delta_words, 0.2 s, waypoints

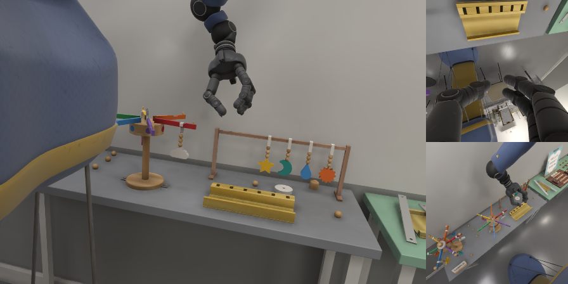R 57 121 825, 12 74 -66, 90 -36 -24, 24, tips 0 -24 176, 15 23 178, -15 22 178. Base. Camera 404, 2 26 97, 100 -9 0

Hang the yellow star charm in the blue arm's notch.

R right 30 down 1 away 2 tipnear 1 cw 19 tipleft 1 open 1t500500500i500500500m500501500 B500500500
